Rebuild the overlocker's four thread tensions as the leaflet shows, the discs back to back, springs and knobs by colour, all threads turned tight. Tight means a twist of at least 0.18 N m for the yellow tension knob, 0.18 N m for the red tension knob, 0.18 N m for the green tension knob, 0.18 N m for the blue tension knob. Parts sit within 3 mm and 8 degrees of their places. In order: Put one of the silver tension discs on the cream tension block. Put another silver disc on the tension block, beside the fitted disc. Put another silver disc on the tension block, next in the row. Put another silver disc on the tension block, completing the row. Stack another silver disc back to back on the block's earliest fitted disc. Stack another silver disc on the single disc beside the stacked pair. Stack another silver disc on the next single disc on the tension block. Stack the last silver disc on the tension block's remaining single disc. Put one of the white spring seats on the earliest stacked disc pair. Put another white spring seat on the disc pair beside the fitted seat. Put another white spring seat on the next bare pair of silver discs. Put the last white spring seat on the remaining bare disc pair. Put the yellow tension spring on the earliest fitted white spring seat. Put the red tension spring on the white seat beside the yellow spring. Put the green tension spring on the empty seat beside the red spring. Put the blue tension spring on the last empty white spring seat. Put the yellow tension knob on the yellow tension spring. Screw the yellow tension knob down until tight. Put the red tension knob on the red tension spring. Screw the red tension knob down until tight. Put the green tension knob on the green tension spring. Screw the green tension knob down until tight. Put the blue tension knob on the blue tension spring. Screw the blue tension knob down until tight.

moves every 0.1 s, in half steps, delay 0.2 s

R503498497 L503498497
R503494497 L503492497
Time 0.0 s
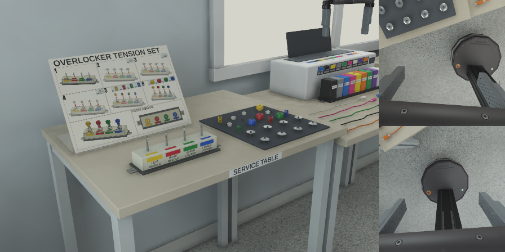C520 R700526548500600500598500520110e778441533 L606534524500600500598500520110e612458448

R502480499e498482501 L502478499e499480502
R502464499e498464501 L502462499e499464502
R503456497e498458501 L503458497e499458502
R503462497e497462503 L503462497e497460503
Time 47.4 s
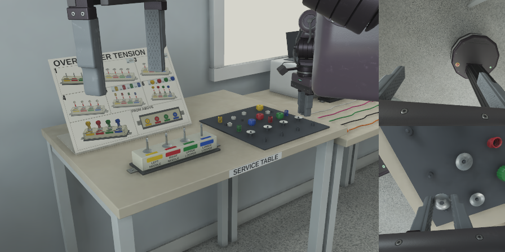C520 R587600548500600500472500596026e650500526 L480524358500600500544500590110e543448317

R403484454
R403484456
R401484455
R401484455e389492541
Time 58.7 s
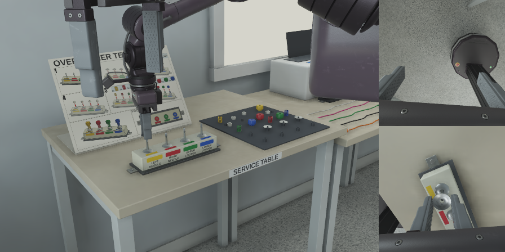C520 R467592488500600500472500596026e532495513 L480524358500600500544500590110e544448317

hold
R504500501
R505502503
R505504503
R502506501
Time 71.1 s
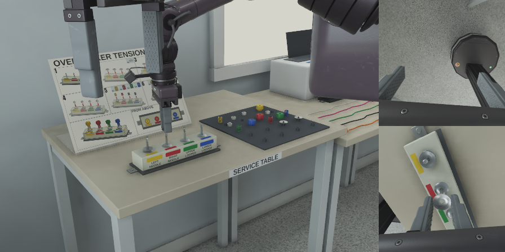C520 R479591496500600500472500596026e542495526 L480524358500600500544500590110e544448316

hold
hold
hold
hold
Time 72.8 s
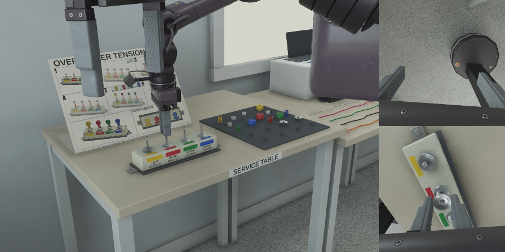C520 R479593496500600500472500596026e541496525 L480524358500600500544500590110e544448316

R502508501
R502506501
hold
hold
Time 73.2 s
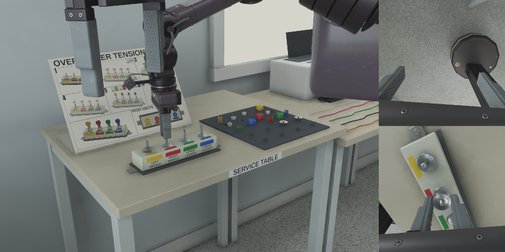C520 R479595496500600500472500596026e541497525 L480524358500600500544500590110e543448316

hold
R502506499
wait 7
R501506498
hold
hold
hold
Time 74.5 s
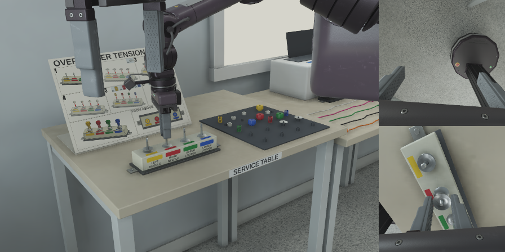C520 R479595496500600500472500596026e541498525 L480524358500600500544500590110e543448317

hold
hold
R499506498
hold
hold
hold
hold
hold
R500506500
R498506501
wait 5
R498496501
R498488501
R498482501
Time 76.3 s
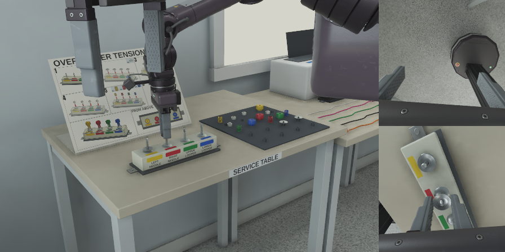C520 R479595496501600500472500596026e540498524 L480524358500600500544500590110e543448317

R498480501
Re500490500
hold
hold
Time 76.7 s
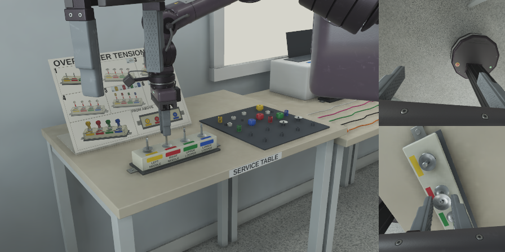C520 R479592496500600500472500596026e541497525 L480524358500600500544500590110e543448317

hold
R504498501
R506500500
R509502502
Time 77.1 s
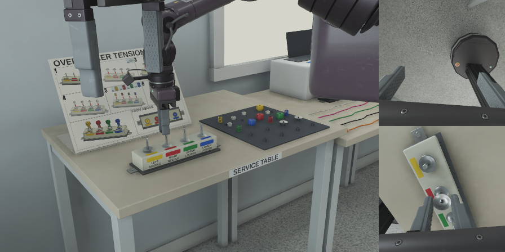C520 R478592496500600500472500596026e541496525 L480524358500600500544500590110e544448317

R507506502
R504510501
R502510499
R502510499
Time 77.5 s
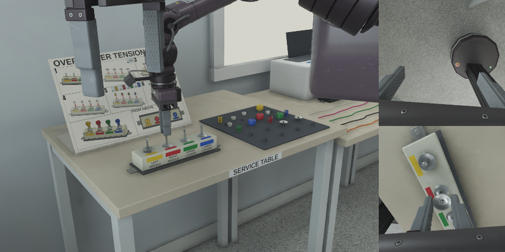C520 R479593496500600500472500596026e541496525 L480524358500600500544500590110e544448317

R502508501
R502506501
hold
R502506501
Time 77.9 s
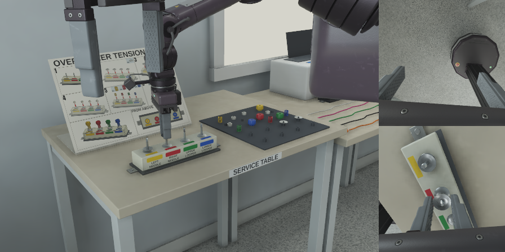C520 R479595496500600500472500596026e541497525 L480524358500600500544500590110e544448317

hold
R502500501
hold
hold
hold
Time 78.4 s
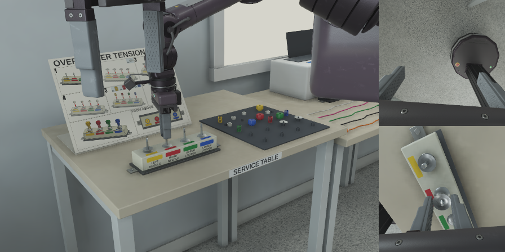C520 R479595496500600500472500596026e541497525 L480524358500600500544500590110e543448317

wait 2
R503500503
R503502503
R501502504
hold
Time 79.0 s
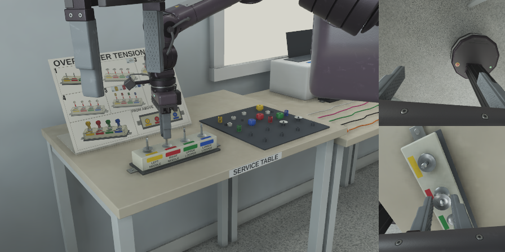C520 R479595496500600500472500596026e541497525 L480524358500600500544500590110e544448317

R501500502
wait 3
R502500501
hold
R502504501
R502508501
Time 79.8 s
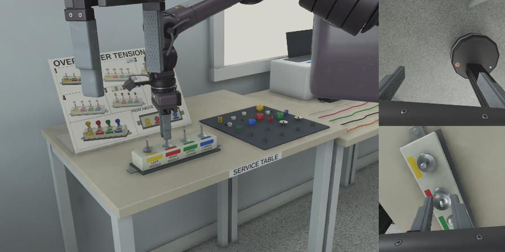C520 R479596496500600500472500596026e541498525 L480524358500600500544500590110e544448317

R502510501
R502510501
R502510501
R502510501
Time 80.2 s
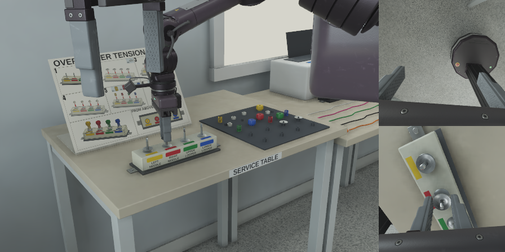C520 R479598496500600500472500596026e541499525 L480524358500600500544500590110e544448317

R502510501
R502510501
R502510501
R502508501
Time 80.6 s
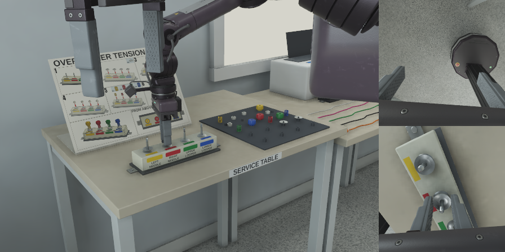C520 R479600496500600500472500596026e540500524 L480524358500600500544500590110e544448317

hold
hold
R502502501500500500514
hold
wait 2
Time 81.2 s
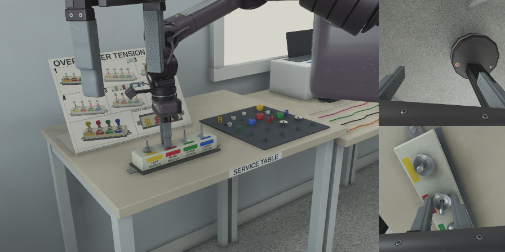C520 R479601496500600500472500596026e540501524 L480524358500600500544500590110e544448317

hold
hold
R504492501
R504474501
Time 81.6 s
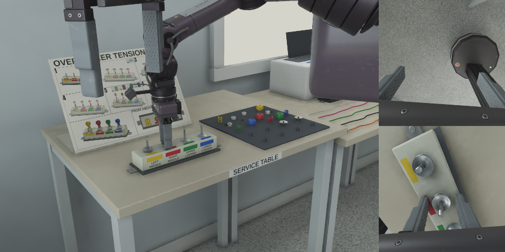C520 R479602496500600500472500596040e540501524 L480524358500600500544500590110e544448317

R507456504
R525446515
R548448529
R574468545e564474552
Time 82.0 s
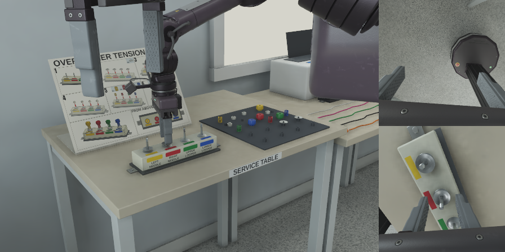C520 R479596497500600500472500596040e541498525 L480524358500600500544500590110e544448317

R592490556
R597500559
R597502559
R596504557
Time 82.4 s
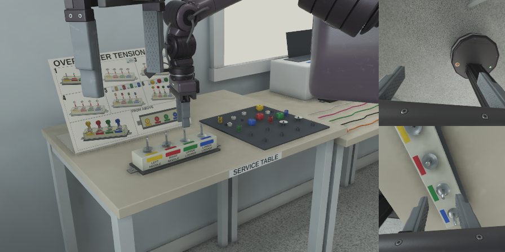C520 R494589506500600500472500596040e556493537 L480524358500600500544500590110e544449317

R594506557e595500532
R594510557e599502525
R594514557e599506516
R596516557
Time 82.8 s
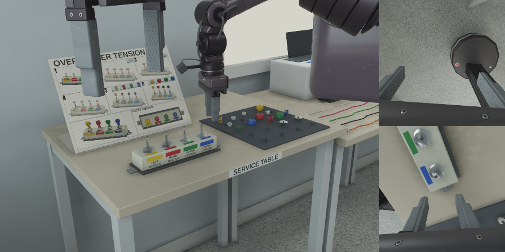C520 R515590519500600500472500596040e578494546 L480524358500600500544500590110e544448317

R594516557
R594518557
R594518555
R594518555
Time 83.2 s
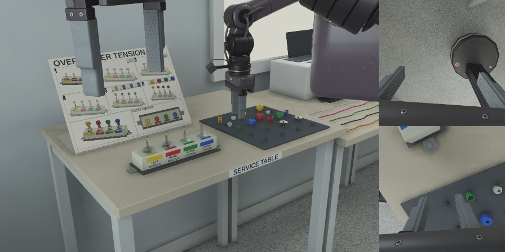C520 R536594532500600500472500596040e602496548 L480524358500600500544500590110e543448317

R594518555
R594518555
R589520555
R576520546e555516467
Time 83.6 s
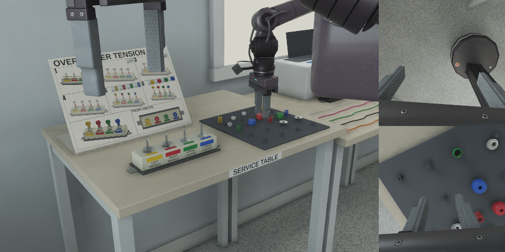C520 R556598544500600499472500596040e624500543 L480524358500600500544500590110e543448317

R558522535
R535522519
R519518509
R507508502
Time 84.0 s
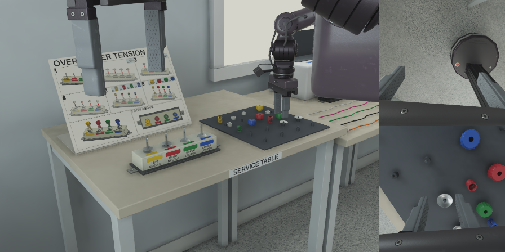C520 R573603555500600500472500596040e637503536 L480524358500600500544500590110e543448317

hold
R499498498
hold
hold
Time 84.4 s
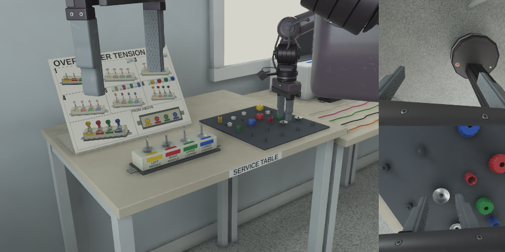C520 R575606556500600500472500596040e638503536 L480524358500600500544500590110e543448317

hold
R499498496
R498498494
hold
hold
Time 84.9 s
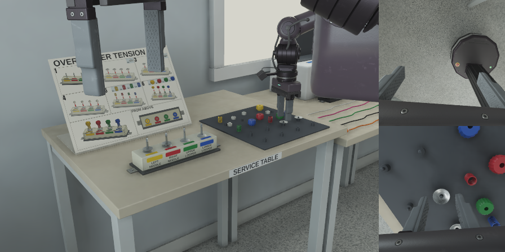C520 R575606556500600500472500596040e638503536 L480524358500600500544500590110e543448317

R499510498
R499522498
R502520499
R502512499
